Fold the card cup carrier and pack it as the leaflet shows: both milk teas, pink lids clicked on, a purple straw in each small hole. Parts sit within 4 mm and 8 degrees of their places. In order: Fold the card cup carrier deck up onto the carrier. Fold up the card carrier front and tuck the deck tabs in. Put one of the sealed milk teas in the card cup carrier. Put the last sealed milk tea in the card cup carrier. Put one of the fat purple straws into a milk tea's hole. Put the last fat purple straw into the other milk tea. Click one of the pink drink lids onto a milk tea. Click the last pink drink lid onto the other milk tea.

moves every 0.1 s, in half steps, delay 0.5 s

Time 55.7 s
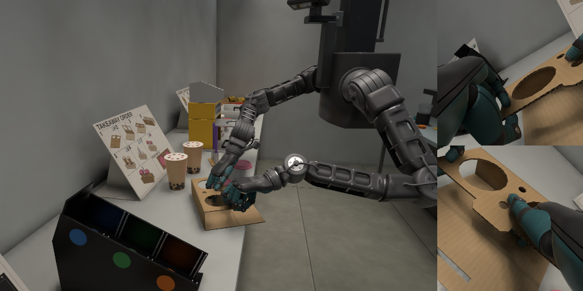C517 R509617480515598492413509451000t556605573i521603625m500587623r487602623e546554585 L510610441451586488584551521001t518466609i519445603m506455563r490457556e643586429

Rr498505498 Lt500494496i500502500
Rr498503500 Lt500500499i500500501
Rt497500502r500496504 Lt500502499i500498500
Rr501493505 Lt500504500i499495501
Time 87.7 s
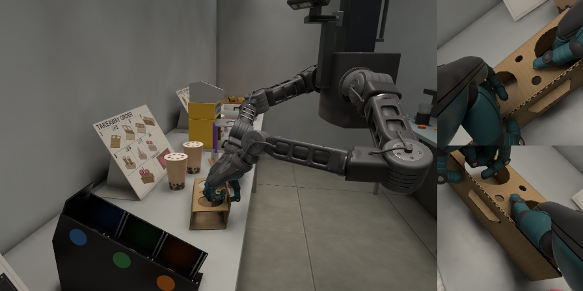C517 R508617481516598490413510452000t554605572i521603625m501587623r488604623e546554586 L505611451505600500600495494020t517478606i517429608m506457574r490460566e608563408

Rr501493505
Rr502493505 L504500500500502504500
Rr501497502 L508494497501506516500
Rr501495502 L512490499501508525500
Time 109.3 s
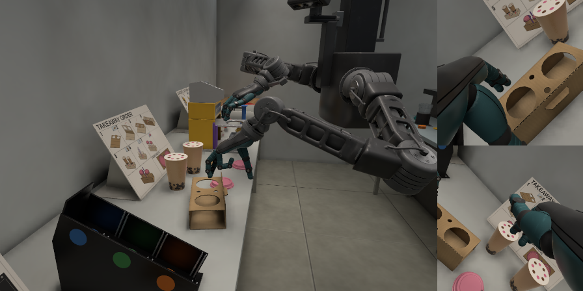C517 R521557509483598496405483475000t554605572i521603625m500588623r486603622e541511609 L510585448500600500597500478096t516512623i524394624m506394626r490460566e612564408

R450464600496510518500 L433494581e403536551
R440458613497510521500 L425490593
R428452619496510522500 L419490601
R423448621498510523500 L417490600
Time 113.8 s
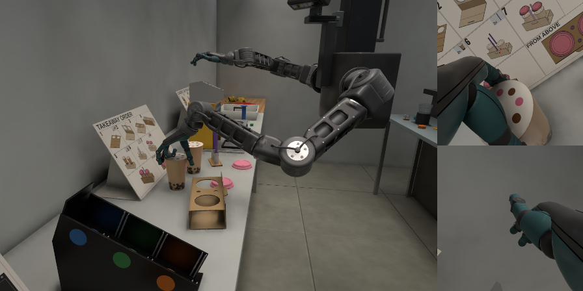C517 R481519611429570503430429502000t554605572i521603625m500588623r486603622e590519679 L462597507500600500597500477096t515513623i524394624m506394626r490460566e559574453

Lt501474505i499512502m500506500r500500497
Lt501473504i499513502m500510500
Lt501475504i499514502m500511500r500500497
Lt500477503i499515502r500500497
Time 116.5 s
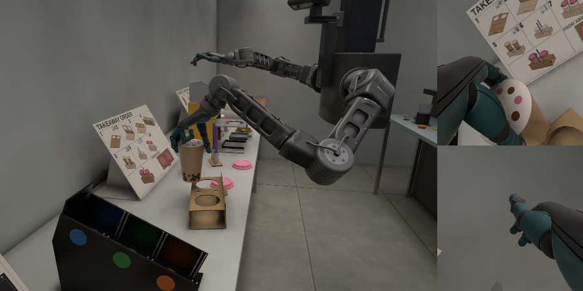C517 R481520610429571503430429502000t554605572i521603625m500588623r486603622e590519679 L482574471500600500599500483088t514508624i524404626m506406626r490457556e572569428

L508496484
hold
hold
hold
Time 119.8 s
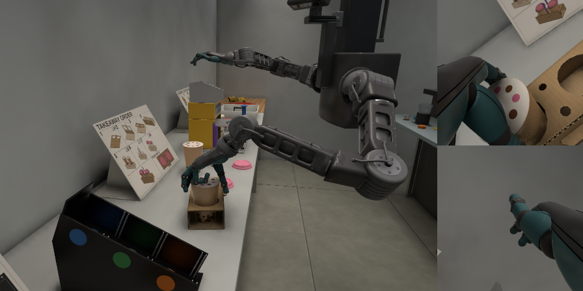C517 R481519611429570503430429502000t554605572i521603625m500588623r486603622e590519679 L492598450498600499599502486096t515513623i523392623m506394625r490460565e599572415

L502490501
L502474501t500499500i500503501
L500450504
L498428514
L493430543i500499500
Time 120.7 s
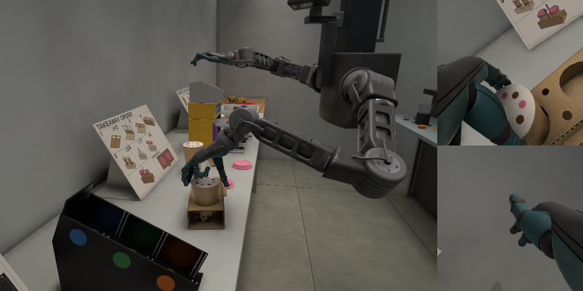C517 R481520610429570503430429502000t554605572i521603625m500588623r486603622e590519679 L492591451498600498599502486096t515513623i523396625m506394625r490460566e598571415

L478494636500504500500
L478496636501504498500
L475496637501504498500
L475496637
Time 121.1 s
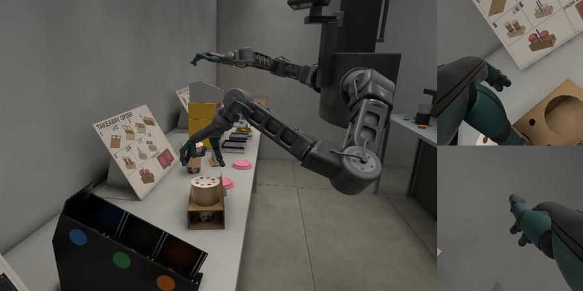C517 R481519611429570503430429503000t554605572i521603625m500588623r486603622e590519679 L489582469498600499599501484096t515512623i523395625m506394625r490460566e586571421

L476494635502504501500
L477494633503504499500
L479496629501504498500
L481496615500504500500
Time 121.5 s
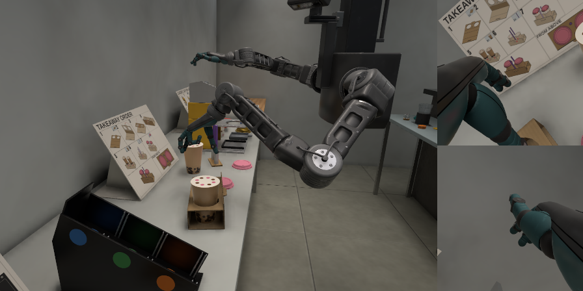C517 R481520610429570503430429503000t554605572i521603625m500588623r486603622e590519679 L484581497499600499598500482096t515512623i523396625m506394625r490460566e570575436

L485496597e471478566
L488496572502502501500e475470539
L492498549e481472522
L494500526
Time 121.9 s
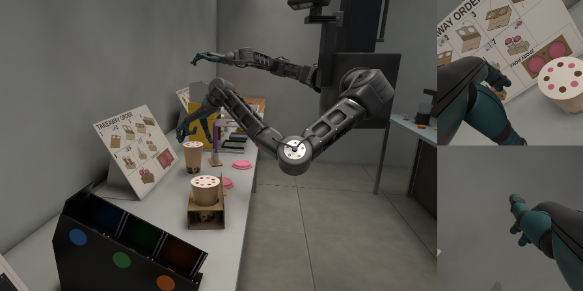C517 R481520610429570503430429503000t554605572i521603625m500588623r486603622e590519679 L479580524500600500598500480096t515512623i523396625m506394625r490460566e558574456

L498500513
hold
L500500500
hold
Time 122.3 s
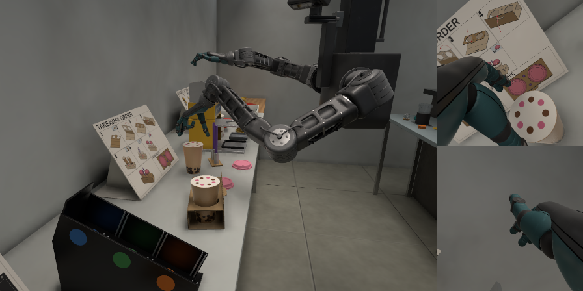C517 R481519611429570503430429502000t554605572i521603625m500588623r486603622e590519679 L476579543500600500597500478096t515512623i523396625m506394625r490460566e551569470

L498510499
L497524501
L496540503
L497550505
L498552504
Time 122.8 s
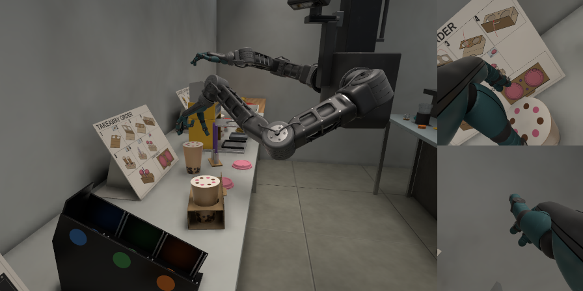C517 R481520610429570503430429502000t554605572i521603625m500588623r486603622e590519679 L476579545500600500597500477096t515512623i523396625m506394625r490460566e549567472

L499552502
L498546499
L498538499
L501524498
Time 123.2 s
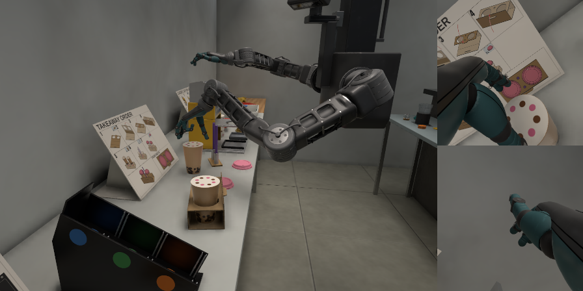C517 R481519610429570503430429502000t554605572i521603625m500588623r486603622e590519679 L475585546500600500597500477096t515512623i523396625m506394625r490460566e550569472

hold
L500504500
Lt500497501
L500504500i500499499
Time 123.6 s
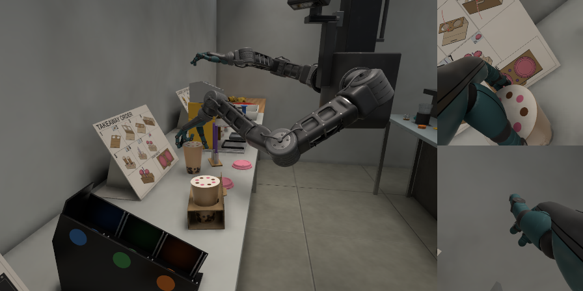C517 R481520611429570503430429502000t554605572i521603625m500588623r486603622e590519679 L475594546500600500597500477096t515512623i523396625m506394625r490460566e553573472

Lt500495502i500501500m500512500
hold
Lm500512500
Lt500492503i500502501m500500501
Lt500482504i500507502m500503500r500500498
Lt500473505i499512503m500507500r500500497
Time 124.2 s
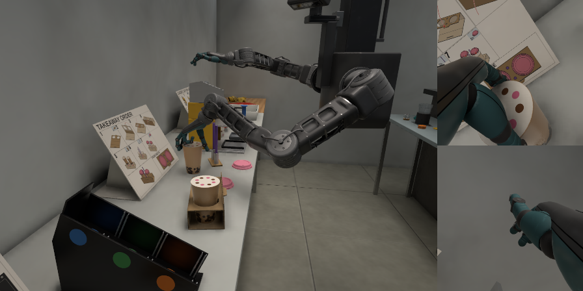C517 R481520611429570503430429502000t554605572i521603625m500588623r486603622e590519679 L475596546500600500597500477096t515515622i523395624m506394625r490460566e554574471

Lt500473504i499514503m500510499
Lt501475503i499515503m500512499r500500497
Lt501474502i499517502r500500497
Lm500512499
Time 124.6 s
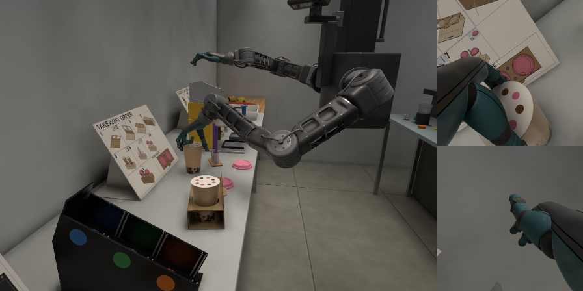C517 R481519611429570503430429502000t554605572i521603625m500588623r486603622e590519679 L475596546500600500597500477096t515513623i524397625m506406625r490460566e554574471

Lm500513499r500500497
hold
hold
Lt500478502i499510502m500514499r500499498
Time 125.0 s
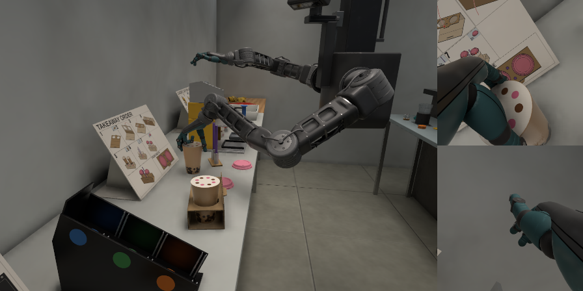C517 R481519611429570503430429502000t554605572i521603625m500588623r486603622e590519679 L475596546500600500597500477086t515505625i524400626m506407625r490460562e554574471

L501494498
L501478494
L504462478i499512502r500499499
L509452453
L515446425500496500500e507492439
L521442404m500513499r500499499e512490424
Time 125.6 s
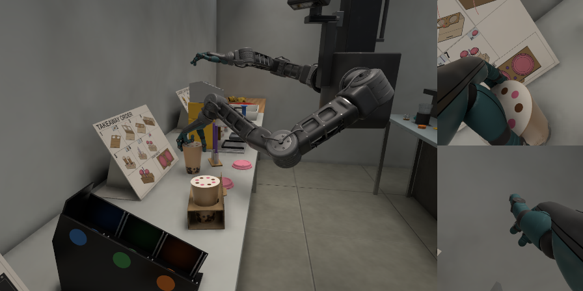C517 R481519611429570503430429502000t554605572i521603625m500588623r486603622e590519679 L475597546500600500597500477082t515502625i524404626m506407625r490460558e554574471

L524436392500496500500e518490420
L526438388500496500500e523488418
R500500500 L528442385500496500500
L528454380498496499500
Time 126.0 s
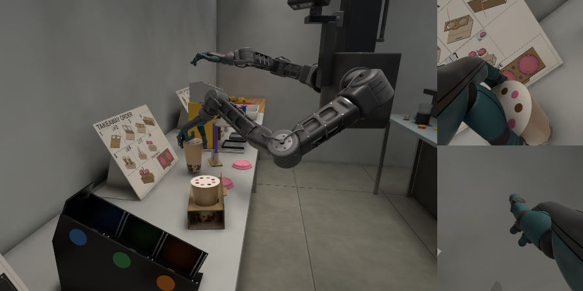C517 R481519611429570503430429502000t554605572i521603625m500588623r486603622e590519679 L476591541500600500597500477082t515502625i524403626m506407626r490458557e554573468

L529468379498494499500
L529482383t499479502
L525492395500496500500
L519496412
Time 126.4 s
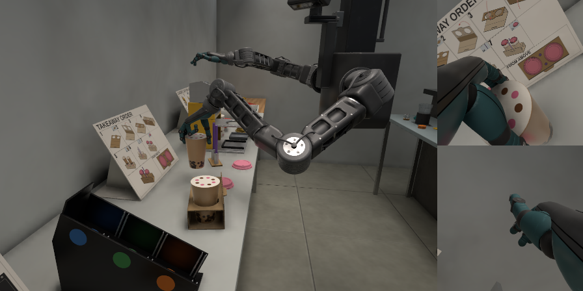C517 R481519610429570503430429502000t554605572i521603625m500588623r486603622e590519679 L481580521500600500598500480082t515502625i524403626m506407626r490457556e557571452

L514496433500496500500
L511496454
L506496474
Lt501479502
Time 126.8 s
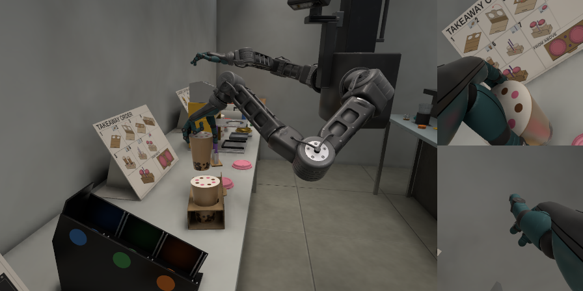C517 R481519610429570503430429502000t554605572i521603625m500588623r486603622e590519679 L487573497500600500599500484082t515502625i524403626m506407626r490457556e567570435

L499496497
hold
hold
L498516499499500502500
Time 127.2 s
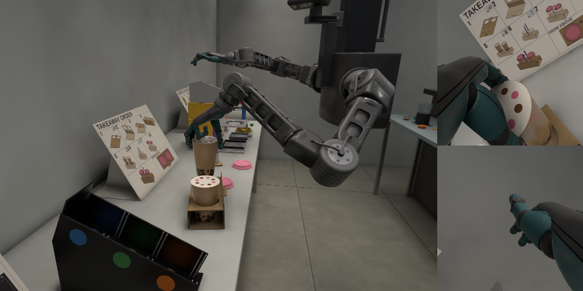C517 R481520610429570503430429502000t554605572i521603625m500588623r486603622e590519679 L491573482500600500599500486083t514503625i524403626m506407626r490457556e575569426

L498536499498500504500
L500556500496500503500
L500562500t502480502
L498566499
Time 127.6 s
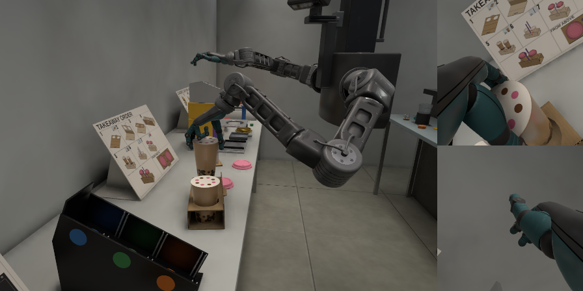C517 R481520611429570503430429502000t554605572i521603625m500588623r486603622e590519679 L491573481500600500599500486082t514503625i524403626m506407626r490457556e576568425

L498562499
L498548499
L498534499
L498522499
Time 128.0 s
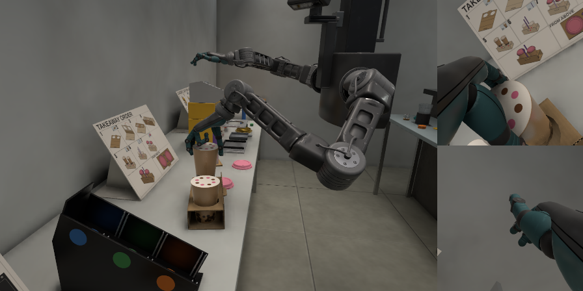C517 R481520610429571503430429502000t554605572i521603625m500588623r486603622e590519679 L491580481498600499599502486082t514503625i524403626m506407626r490457556e579570424

L500516500
L498508499
hold
hold
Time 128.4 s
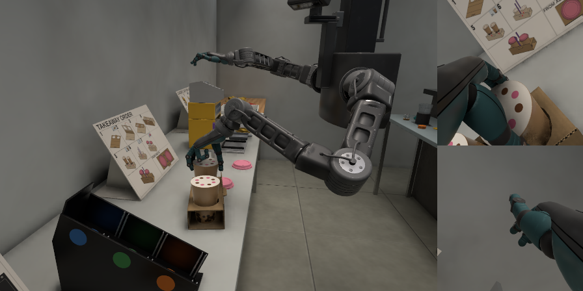C517 R481520611429571503430429502000t554605572i521603625m500588623r486603622e590519679 L491593481498600498599501486082t516503625i524403626m506408626r490457556e584574424

hold
L500510500t499489502i500505501m500506500
Lt500499500i500501500m500501500
Lt500502500i500498500m500498500
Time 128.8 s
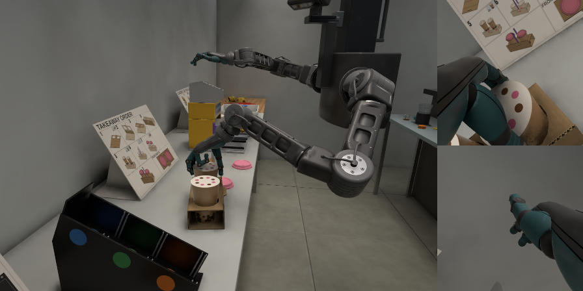C517 R481519610429570503430429502000t554605572i521603625m500588623r486603622e590519679 L491596481498600499599502486083t516504625i524404626m506408626r490457556e585575424

Lt500502500i500497500m500495500
L503508499500500500500t500504499i500495499m500485500r500501502
Lt500503499i499495498r500501505
Lt499502499i499496498m500491499r500501505
Li499495498m500498499r500501505
Lr500501505
Lt500499500i500495498r500501505
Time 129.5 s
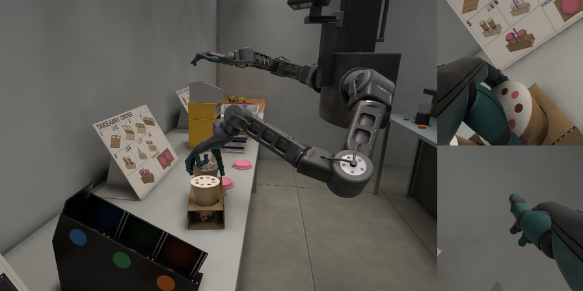C517 R481520611429570503430429502000t554605572i521603625m500588623r486603622e590519679 L491596481498600499599502486094t516511623i524398626m506405626r490457556e585575424

hold
hold
Li500498499
hold
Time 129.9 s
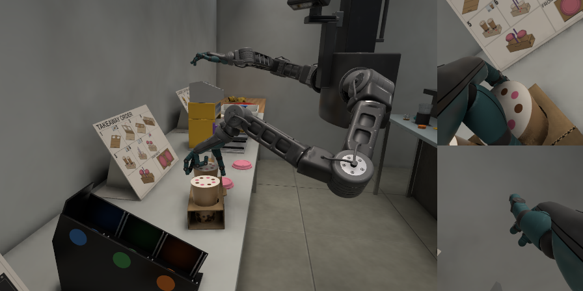C517 R481519611429570503430429502000t554605572i521603625m500588623r486603622e590519679 L491597481497600499599502486096t515513622i523395624m506394625r490459562e585575424

hold
Li500499499
hold
hold
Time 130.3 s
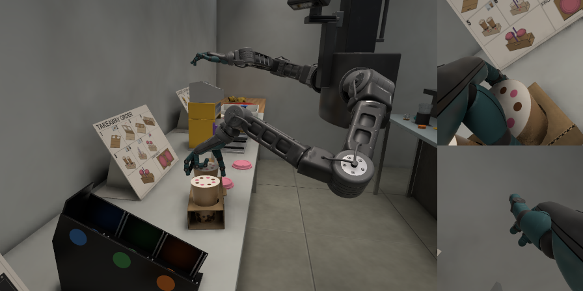C517 R481519610429570503430429502000t554605572i521603625m500588623r486603622e590519679 L491597480498600499599502486096t515512623i524393624m506394625r490460566e585575424

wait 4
Li501497499
hold
hold
Li500500499
Li500502500
hold
Li500499500
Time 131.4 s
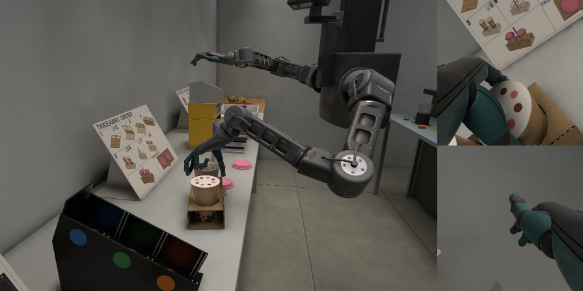C517 R481519610429570503430429502000t554605572i521603625m500588623r486603622e590519679 L491597481498600499599502486096t515512622i523395624m506394625r490460566e585575424

hold
hold
Li499498499
hold
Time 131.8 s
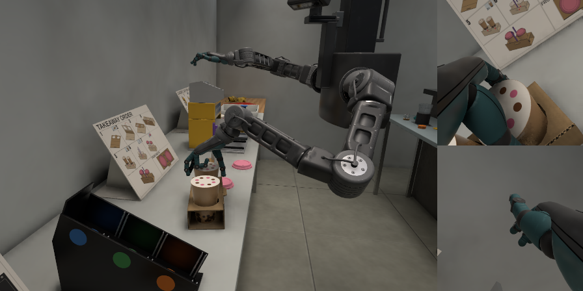C517 R481519610429570503430429502000t554605572i521603625m500588623r486603622e590519679 L491597480498600499599502486096t515512622i524395624m506394625r490460566e586575424

hold
Li500497499
hold
hold
Li501500500
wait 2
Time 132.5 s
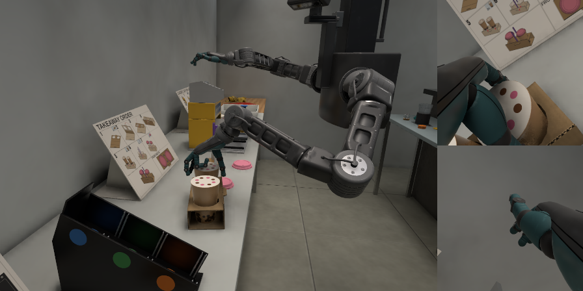C517 R481519610429570503430429502000t554605572i521603625m500588623r486603622e590519679 L491597481498600499599502486096t515512622i523396625m506394625r490460566e585575424

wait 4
L500492500
L500476500
L500460500
L500448500
L500450500
L500460500
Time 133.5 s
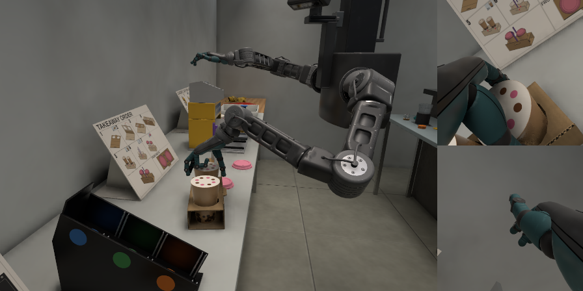C517 R481520610429570503430429502000t554605572i521603625m500588623r486603622e590519679 L491597480498600499599502486096t515512622i524394624m506394625r490460566e586575424

L499476502
hold
hold
hold
